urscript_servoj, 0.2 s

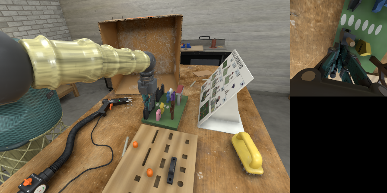R joints 114 34 62 105 -73 -72 1, 726 -86 72, 0 1 -100, 88 -47 0, 7. Torso joints 588. Base. Camera 706 -678 479, 0 86 -51, 100 -5 -8
servoj([1.9960, 0.5909, 1.0901, 1.8260, -1.2743, -1.2592, 0.0203])
rq_move(239)
set_torso([0.588])
set_base([0.000, 0.000, 0.0000])

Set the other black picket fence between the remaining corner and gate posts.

servoj([1.9962, 0.5910, 1.0898, 1.8275, -1.2742, -1.2584, 0.0214])
rq_move(201)
